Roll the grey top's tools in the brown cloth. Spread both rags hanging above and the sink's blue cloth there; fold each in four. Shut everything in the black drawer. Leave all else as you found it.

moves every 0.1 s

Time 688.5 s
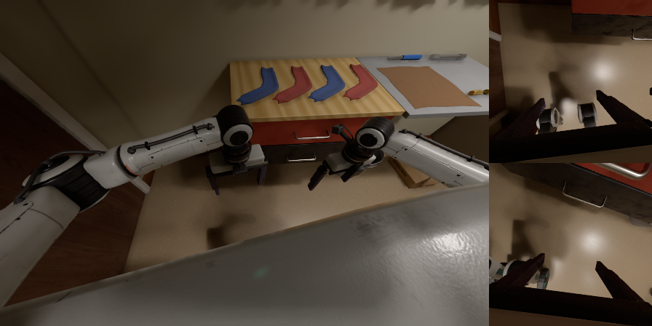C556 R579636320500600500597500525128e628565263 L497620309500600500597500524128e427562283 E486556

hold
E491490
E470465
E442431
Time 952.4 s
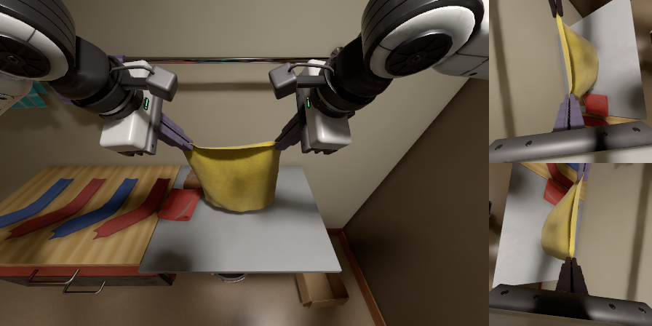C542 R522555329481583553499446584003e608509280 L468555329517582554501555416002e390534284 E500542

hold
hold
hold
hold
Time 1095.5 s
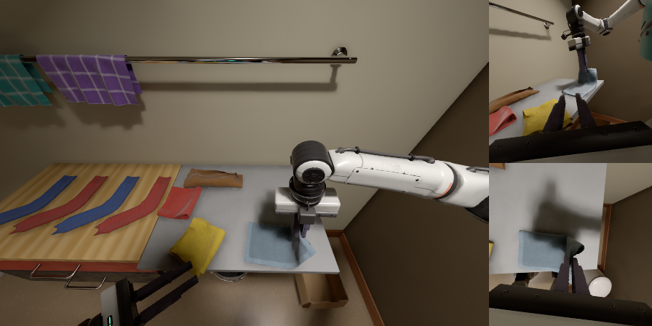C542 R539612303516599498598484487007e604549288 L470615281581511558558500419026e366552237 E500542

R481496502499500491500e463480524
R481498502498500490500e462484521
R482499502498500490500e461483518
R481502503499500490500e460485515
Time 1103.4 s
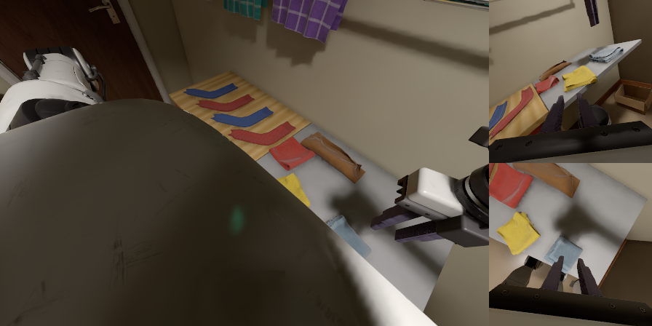C555 R577588270505600504586498449034e610518201 L493621312593531522513529405032e410539336 E550555

R521486484499487499500 L474515526509490510500
R521487485500486498500 L474515526510490510500
R520488485500486498500 L473515526510491511500
R520488485499487498500 L473514526509491512500
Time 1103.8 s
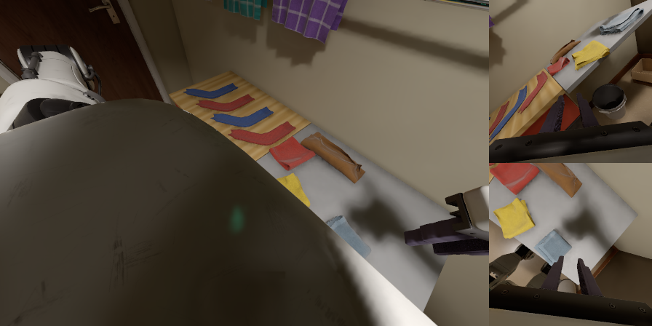C555 R586582263506600505595496468034e612516190 L481628323582540540521545413032e409538335 E550555

R521488485499487498500 L474514526509490511500
R521488485500486498500 L473514526510490511500
R521488485500486498500 L473514526510491511500
R520489485500487498500 L474513526509491511500
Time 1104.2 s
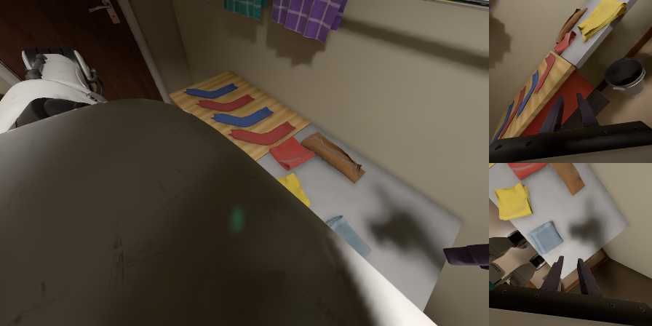C555 R594578257507600506599494486034e612516180 L470633333570545555523559423032e410540335 E550555

R518490487499487498500 L477512524509493512500
R517492488499487498500 L479510522509496514500
R515493491499487499500e498497487 L482509520508498515500
R514494492499487499500 L485508519508499515500
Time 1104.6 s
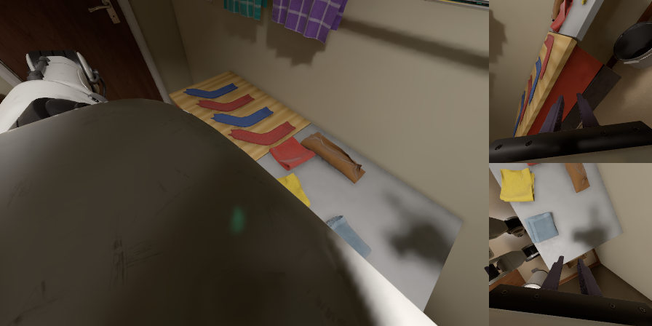C555 R603573251508599507599491509034e612516173 L460638345554550568514574435032e410541336 E550555

R513495492499487498500 L486507519508499515500
R513496492499488498500 L486507519507500515500
R513496491499488498500 L486507519507500515500
R513495491499487498500 L486507519508500515500
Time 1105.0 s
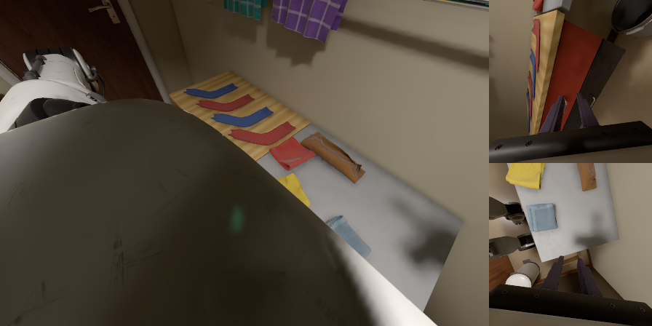C555 R609571247509599508595489529034e611517168 L453642353542552574496583444032e410540336 E550555

R513495492499487498500 L486506518508500515500
R513495493499487498500 L486506518508500515500
R513495492499487499500 L485506519508499516500
R513496492499488499500 L485506519508499515500
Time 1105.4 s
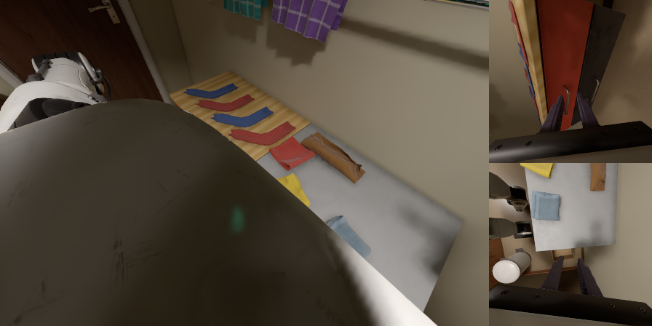C555 R615569244510599508587488548034e610518165 L447644362530551581476586455032e412542336 E550555

R512496492499489498500 L487505517507500514500
R511496494499490498500 L489505515506500512500
R509496495500492499500 L491503512505500510500
R506498496500494499500 L493503508504500508500
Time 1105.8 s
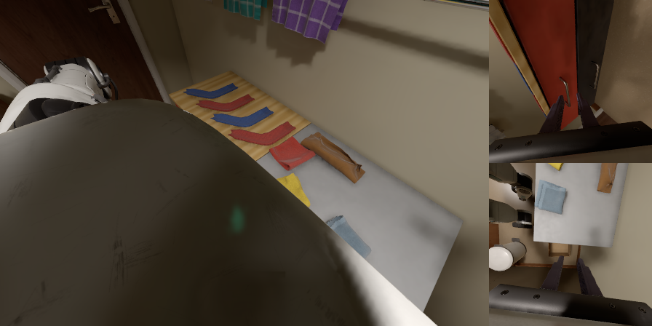C555 R619567241510599509578486561034e610518162 L442647368521548585460584463032e413545337 E550555

R503499497 L496501505
R501500499499499500500
R500500500
R499500501500500500500
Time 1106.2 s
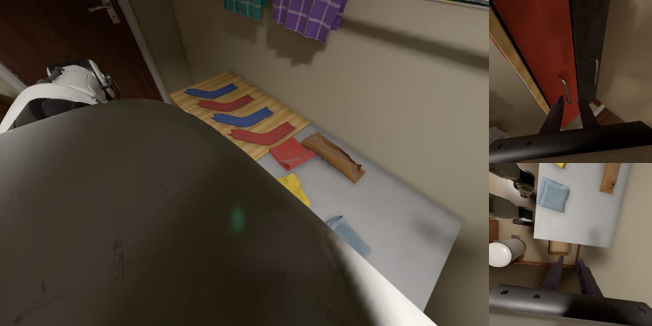C555 R620567240511599509576486563034e609518161 L441647370519547586457583465032e414546337 E550555

hold
R500504500e499501499 L500504500e498504499
R500510500e499507499 L500510500e498510499
R500515500e500516500 L500516500e499516499
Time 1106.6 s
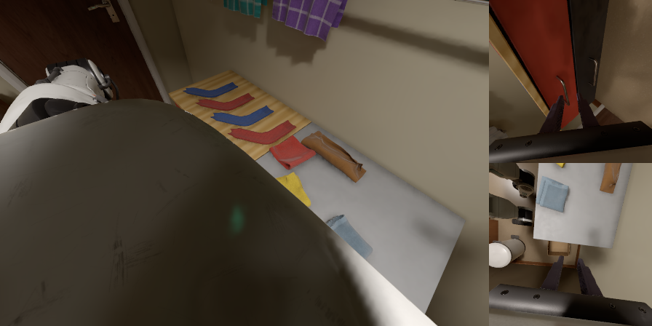C555 R620567240511599509576486563034e609518161 L441647370519547586457583464032e413547337 E550555

R500521500e500521500 L500521500e501521500
R500527500e500523499 L500526500e502526501
R500527500e500524499 L501526500e502527500
R500522500e500522500 L500523499e501523500
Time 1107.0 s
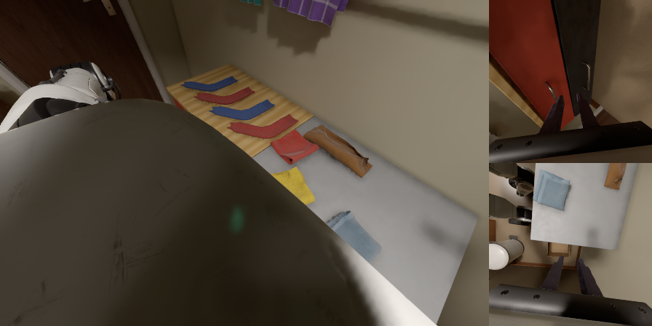C555 R620568240511599509576486563034e609518161 L441648370519547586457583465032e414548337 E550555

R500519500e500520500 L500520500e500520500
R500519500e500520500 L500519500e499519500
R500521500e500521500 L500521500e500521500
R500522500e500521500 L500522500e500522500
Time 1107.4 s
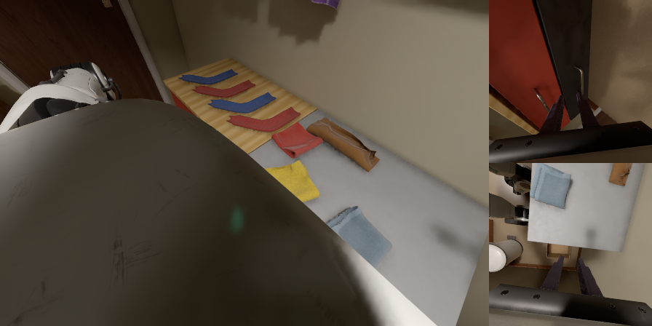C555 R620568240511599509576486563034e609518161 L441648370519547586457583465032e414548337 E550555

R500521500e500521500 L500521500e500521500
R500520500e500521500 L500520500e500520500
R500520500e500520500 L500519500e499519500
R500518500e500520501 L500517500e498518499
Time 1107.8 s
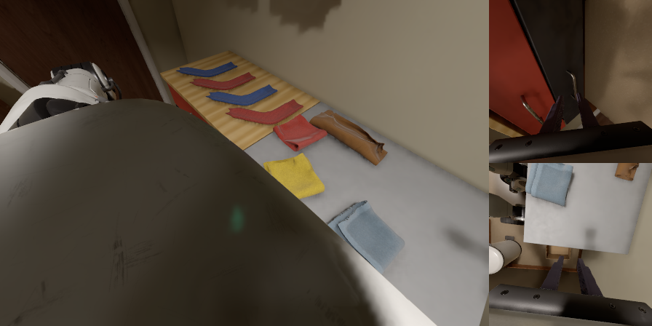C555 R620568240511599509576486563034e609518161 L441648370519547586457583465032e414547337 E550555

R500512500e500517501 L500513500e497513499
R500506500 L500507500
hold
hold
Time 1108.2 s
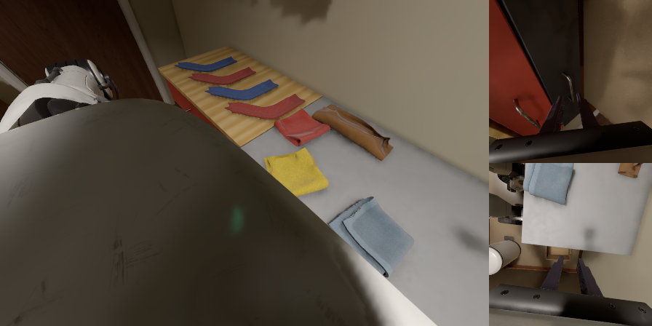C555 R620567240511599509576486563034e609518161 L441647370519547586457583464032e413546337 E550555

hold
hold
L500503504
L501506509
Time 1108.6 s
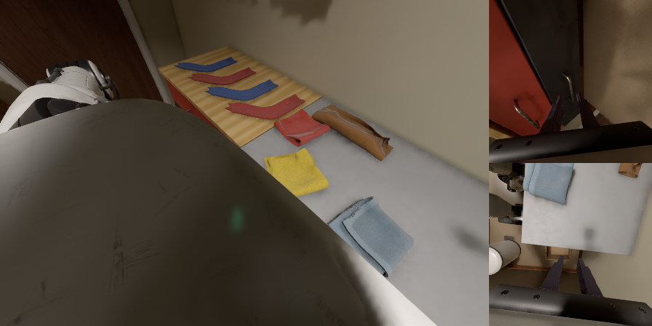C555 R620567240511599509576486563034e609518161 L441648370519547586457583464032e413546337 E550555

L503508514
L503510517500500500497
L504512520
L504513521
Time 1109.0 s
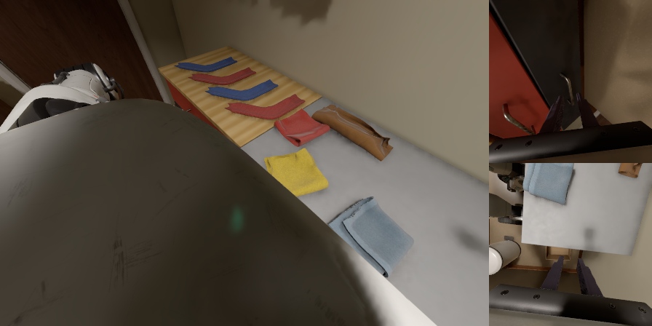C555 R620567240511599509576486563034e609518161 L442651377519547586457583465032e415549338 E550555

L504513522
L504513522500499500495
L505512520
L504510518
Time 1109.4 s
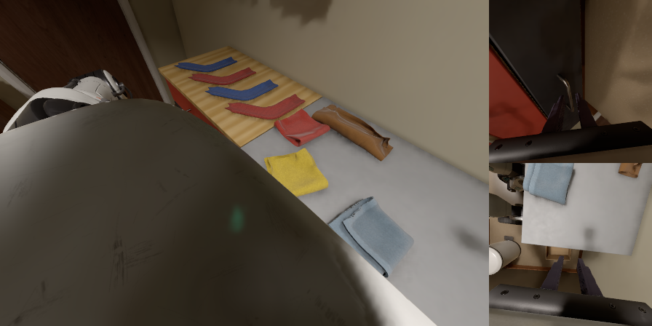C555 R620567240511599509576486563034e609518161 L444658387519546587457583465027e418553338 E550555

L503508515
L502506511
L501503506
hold
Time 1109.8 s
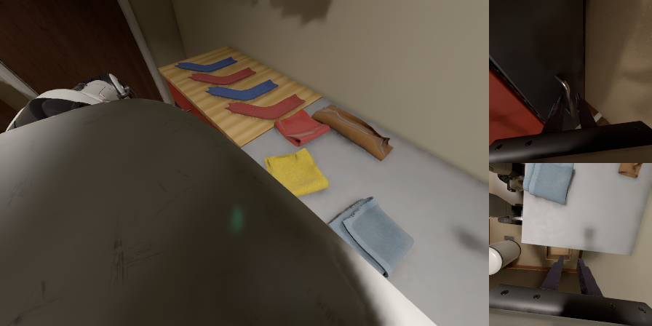C555 R620567240511599509576486563034e609518161 L445660393519546587457583465027e420555339 E550555

hold
hold
L500500500499500500473
hold
hold
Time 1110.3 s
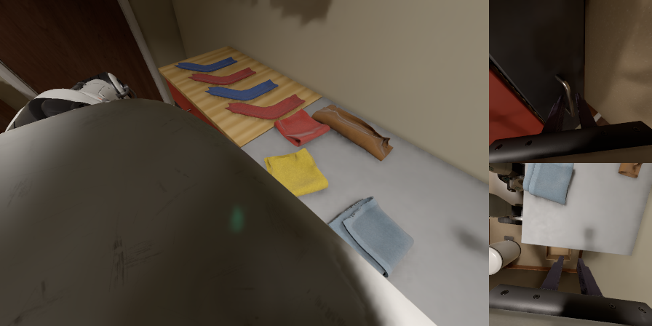C555 R620567240511599509576486563034e609518161 L445660393519547586457583464027e420554339 E550555

hold
hold
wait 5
L498502498
L497502497
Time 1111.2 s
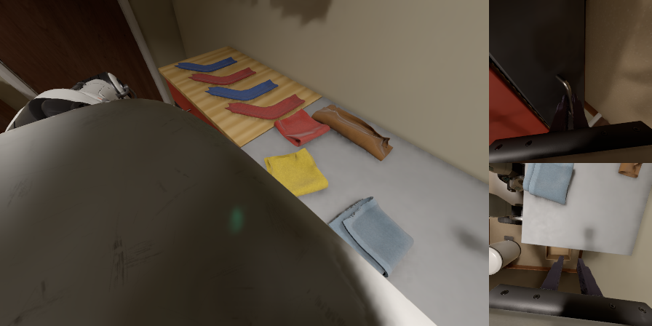C555 R620567240511599509576486563034e609518161 L445660393519547586457583464010e420554339 E550555

L495502495
L494502494500500501500
L493502493
L491502492
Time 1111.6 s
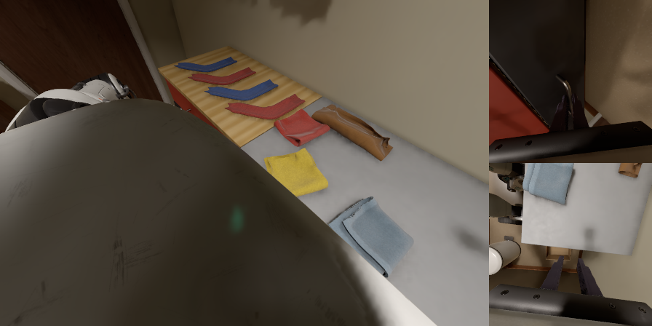C555 R620567240511599509576486563034e609518161 L444660392519546587458583465010e419555339 E550555

L490502491
L491502492
L493502493499500501500
L494502494
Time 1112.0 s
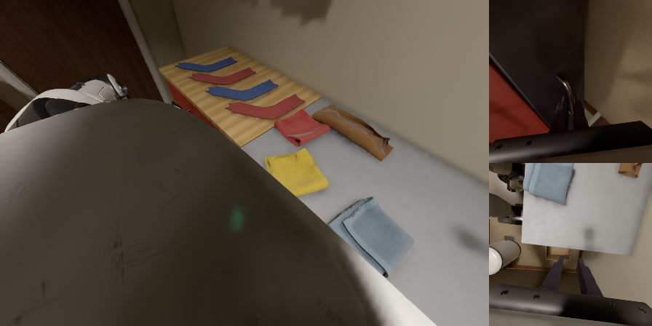C555 R620567240511599509576486563034e609518161 L442660390519546587457583465010e419554338 E550555

L495502495
hold
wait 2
L497502497
L494502494
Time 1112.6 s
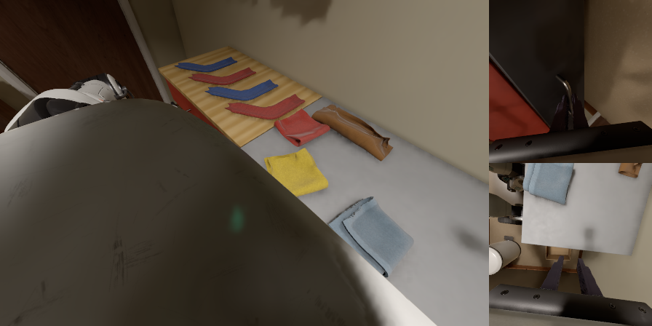C555 R620567240511599509576486563034e609518161 L441660389519546587457583465010e418554338 E550555

L491502491
L488502489
L485502487
L482502484
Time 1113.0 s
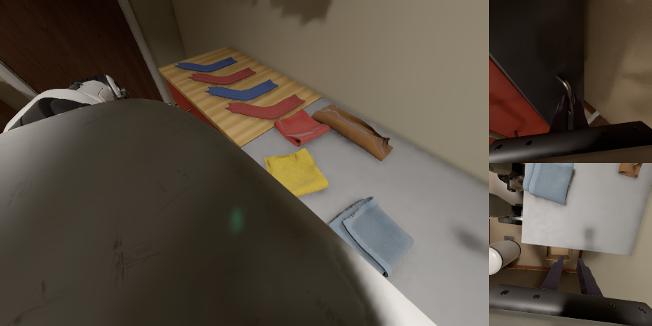C555 R620567240511599509576486563034e609518161 L436660385519546587458583465010e417554337 E550555

L481502483
L481502483
L482502484
L482502484
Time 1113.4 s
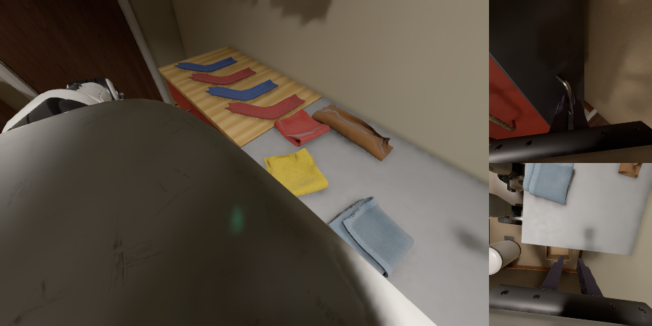C555 R620567240511599509576486563034e609518161 L428660379519546587458583465010e416555336 E550555

L481502483
L481502483
L481502483
L482502483
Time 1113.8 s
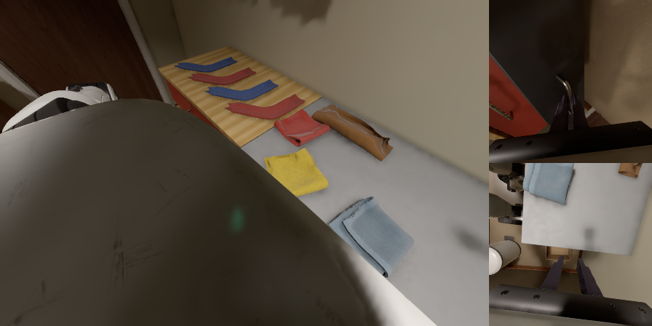C555 R620567240511599509576486563034e609518161 L421660373519546587458583465010e414556334 E550555

L482502483
L482502483
L482502483
L481502483
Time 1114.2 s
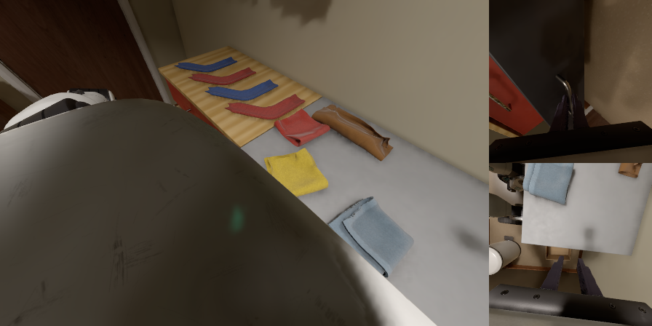C555 R620567240511599509576486563034e609518161 L413660366519546587458583465010e413559332 E550555

L482502483
L484502484
L486502486
L488502488
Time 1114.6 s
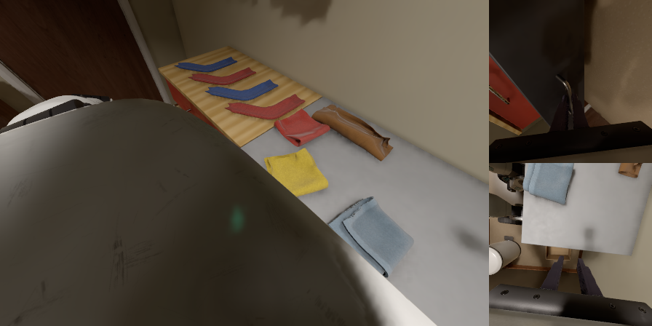C555 R620567240511599509576486563034e609518161 L406660361519546587458583465010e412561330 E550555

L491502490
L493502492
L495502494
hold
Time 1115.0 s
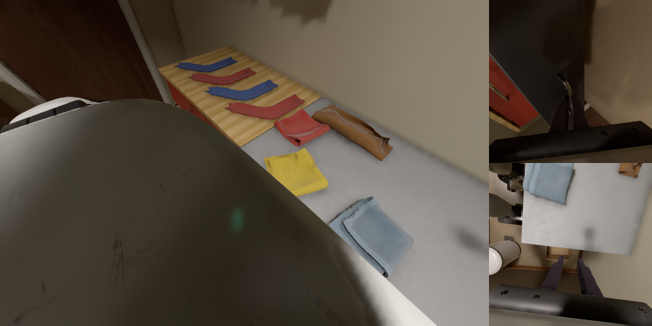C555 R620567240511599509576486563034e609518161 L403660358519546587457583465010e412563329 E550555

hold
L500502497
hold
L499502496
L497502495
L496502494
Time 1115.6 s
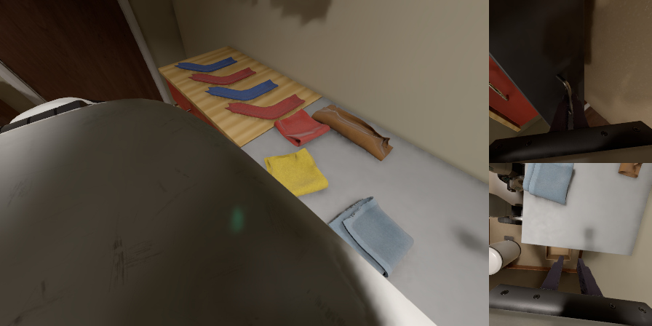C555 R620567240511599509576486563034e609518161 L402660358519546587457583465010e411563329 E550555

L495502493
L495502493
L495502493
L496502494
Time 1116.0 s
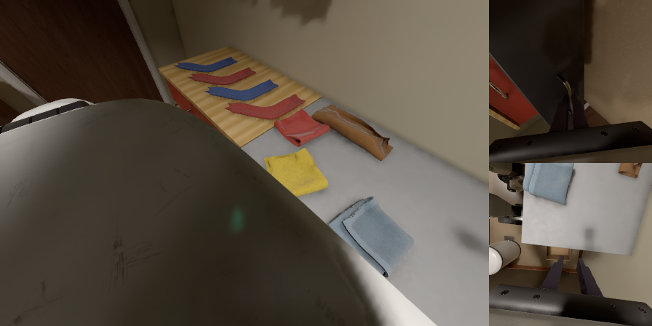C555 R620567240511599509576486563034e609518161 L400660356519546587457583465010e411564328 E550555

L496502494
L496502493
L495502493
L495502493
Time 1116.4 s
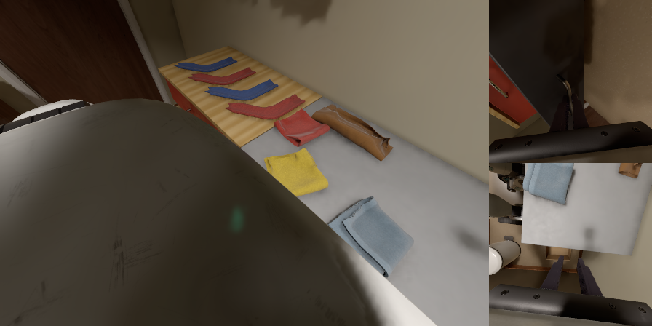C555 R620567240511599509576486563034e609518161 L398660354519546587457583465010e411565327 E550555

L496502494
L496502494
L495502493
L495502493
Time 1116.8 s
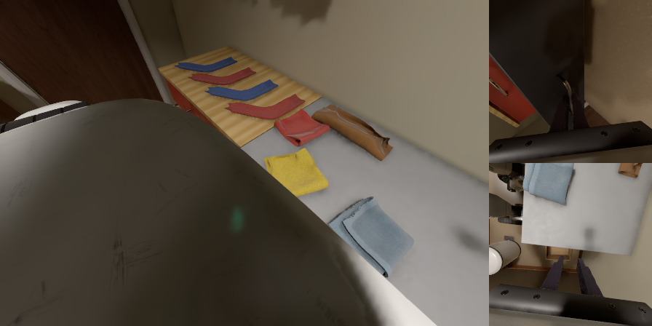C555 R620567240511599509576486563034e609518161 L396660353519546587457583465010e410566326 E550555

L496502493
L496502494
L496502493
L495502493
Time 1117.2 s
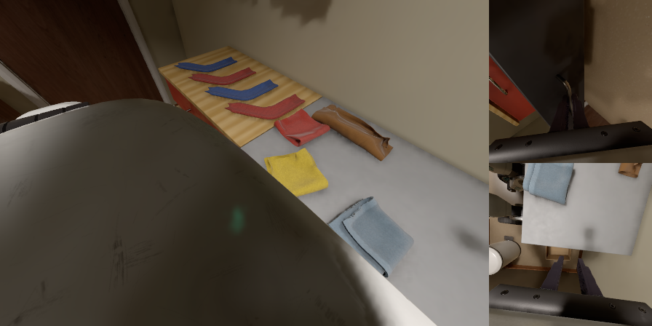C555 R620567240511599509576486563034e609518161 L394660351519546587457583465010e410566325 E550555

L495502493
L496502493
L496502494
L496502493
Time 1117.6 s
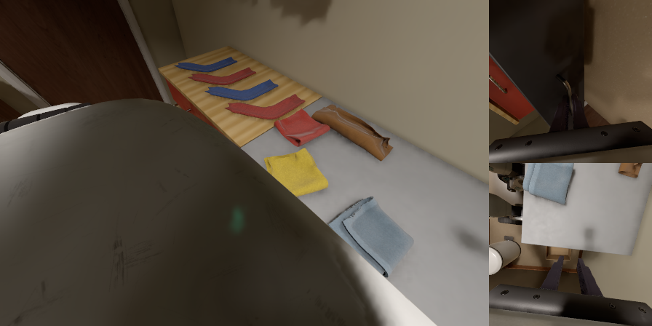C555 R620567240511599509576486563034e609518161 L392660350519546587457583465010e409567324 E550555

L496502493
L496502493
L496502493
L496502493
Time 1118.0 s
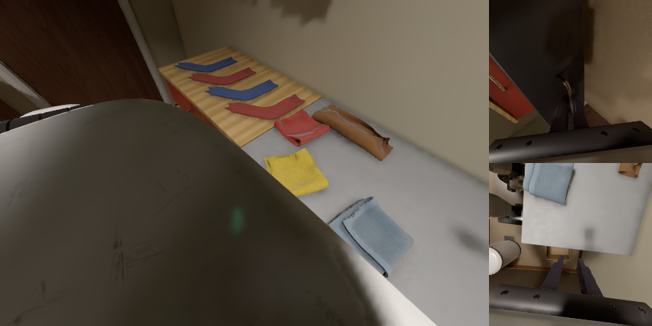C555 R620567240511599509576486563034e609518161 L390660348519546587457583465010e409568322 E550555

L496502493
L496502493
L496502493
L496502493
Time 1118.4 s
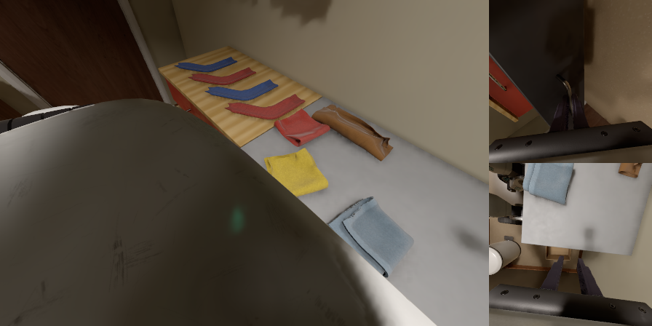C555 R620567240511599509576486563034e609518161 L389660346519546587457583465010e408569321 E550555

L496502493
L496502493
L496502493
L496502493
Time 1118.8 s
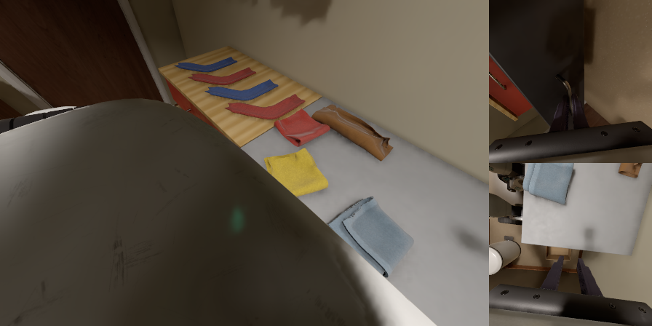C555 R620567240511599509576486563034e609518161 L387660345519546587457583465010e408570320 E550555

L495502493
L495502493
L496502493
L496502493
